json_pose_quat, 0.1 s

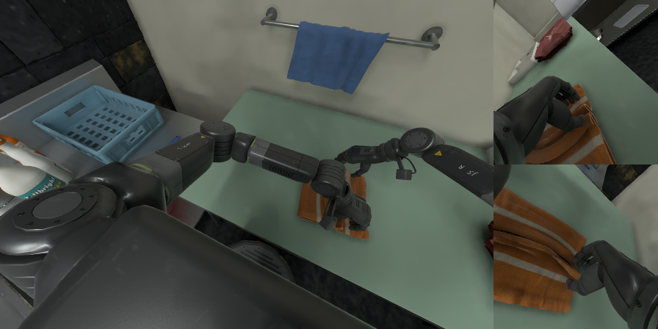R 522 -163 38, 0 -7 -100, 8 99 -7, 36, tips 15 23 125, 21 72 125, 4 74 125, -13 72 122, -28 74 110. L 326 -180 37, 0 -9 -100, -6 99 -9, 34, tips 15 -21 124, 21 -70 125, 4 -70 125, -12 -70 122, -27 -72 109. Base. Head 26 54. Camera 76 30 576, 49 25 -83, 43 -90 -2
{"right": {"position": [0.522, -0.163, 0.038], "rotation": [0.000, 0.040, 0.999, -0.035], "gripper": 0.036, "thumb": [0.015, 0.023, 0.125], "index": [0.021, 0.072, 0.125], "middle": [0.004, 0.074, 0.125], "ring": [-0.013, 0.072, 0.122], "little": [-0.028, 0.074, 0.110]}, "left": {"position": [0.326, -0.180, 0.037], "rotation": [0.000, -0.028, 0.999, -0.045], "gripper": 0.034, "thumb": [0.015, -0.021, 0.124], "index": [0.021, -0.070, 0.125], "middle": [0.004, -0.070, 0.125], "ring": [-0.012, -0.070, 0.122], "little": [-0.027, -0.072, 0.109]}, "base": [0.000, 0.000, 0.000], "head": [0.449, 0.949]}

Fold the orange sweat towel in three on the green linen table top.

{"right": {"position": [0.524, -0.175, 0.056], "rotation": [-0.001, 0.040, 0.999, -0.015], "gripper": 0.035, "thumb": [0.015, 0.022, 0.125], "middle": [0.004, 0.073, 0.125]}, "left": {"position": [0.327, -0.190, 0.055], "rotation": [0.000, -0.028, 0.999, -0.034], "thumb": [0.015, -0.022, 0.124], "index": [0.021, -0.071, 0.125], "middle": [0.004, -0.072, 0.125], "ring": [-0.013, -0.072, 0.122], "little": [-0.028, -0.074, 0.109]}}
